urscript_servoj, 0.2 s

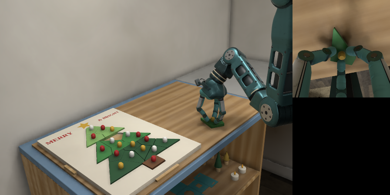R joints 23 -5 124 39 -102 121, 358 -46 37, 0 0 -100, -64 -77 0, 24, tips 0 -20 152, 18 10 153, -18 10 152. Torso joints 682. Base. Camera -279 785 566, 72 -58 -39, -64 -76 -6
servoj([0.4063, -0.0859, 2.1565, 0.6810, -1.7750, 2.1051])
rq_move(213)
set_thumb([0.000, -0.020, 0.152])
set_index([0.018, 0.010, 0.153])
set_middle([-0.018, 0.010, 0.152])
set_torso([0.682])
set_base([0.000, 0.000, 0.0000])

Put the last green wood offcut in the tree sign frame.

servoj([0.4071, -0.0869, 2.1567, 0.6810, -1.7746, 2.1038])
rq_move(217)
set_thumb([0.000, -0.018, 0.152])
set_index([0.015, 0.009, 0.153])
set_middle([-0.016, 0.009, 0.152])
set_base([0.000, 0.000, -0.0002])
